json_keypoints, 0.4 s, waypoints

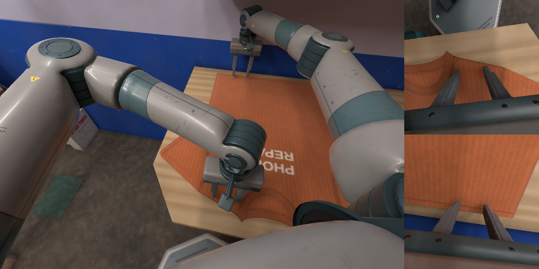R 797 -477 831, 10 -6 -99, 51 86 0, 56. L 268 -153 831, 0 0 -100, 51 86 0, 56. Base. Head -20 52. Camera 126 -29 1346, 57 -21 -79, -34 -94 0
{"right": {"points": [785.1, -468.8, 950.1, 777.9, -509.1, 831.0, 817.0, -444.0, 830.8]}, "left": {"points": [267.5, -153.7, 951.3, 287.1, -120.8, 831.4, 248.4, -185.9, 831.2]}, "base": [0.0, 0.0, 0.000], "head": [-0.349, 0.908]}

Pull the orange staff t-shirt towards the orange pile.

{"right": {"points": [787.4, -468.6, 930.6, 781.3, -508.2, 811.2, 820.3, -443.0, 811.8]}, "left": {"points": [268.6, -152.3, 934.9, 287.8, -120.3, 814.7, 249.1, -185.4, 815.1]}}
